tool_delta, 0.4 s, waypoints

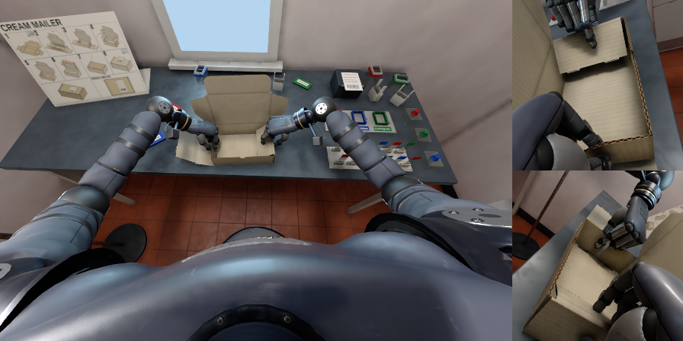R 52 569 383, -26 97 0, -97 -26 2, 17, tips 15 25 124, 15 70 125, 6 43 69, -10 41 61, -21 40 55. L -163 585 369, 9 97 -23, -93 0 -36, 0, tips 15 -38 124, 17 -50 125, 6 -45 62, -10 -43 56, -22 -42 50. Base. Camera 1385, 0 90 43, 100 0 0

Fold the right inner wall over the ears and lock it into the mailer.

R500501502502500500501t501499500i500499500m500500503r500500503l501499503 L499500504499501500500t508478491i504519492m500500500r500500500l500500501 B500500500
